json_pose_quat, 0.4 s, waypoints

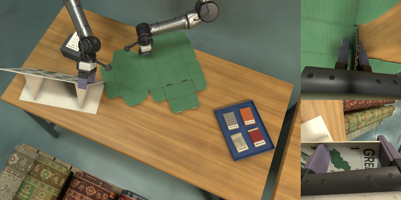R 755 37 226, 71 13 -69, 68 13 73, 94. L 388 158 25, 1 -1 -100, -78 -62 0, 13. Base. Camera 1195 553 1449, -36 -16 -92, -39 92 -1
{"right": {"position": [0.755, 0.037, 0.226], "rotation": [0.254, 0.587, 0.706, 0.304], "gripper": 0.094}, "left": {"position": [0.388, 0.158, 0.025], "rotation": [0.002, 0.901, -0.433, 0.005], "gripper": 0.013}, "base": [0.000, 0.000, 0.000]}

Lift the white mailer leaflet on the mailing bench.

{"right": {"position": [0.751, 0.036, 0.222], "rotation": [0.249, 0.589, 0.708, 0.300]}, "left": {"position": [0.385, 0.153, 0.015], "rotation": [0.001, 0.900, -0.436, 0.000], "gripper": 0.000}}
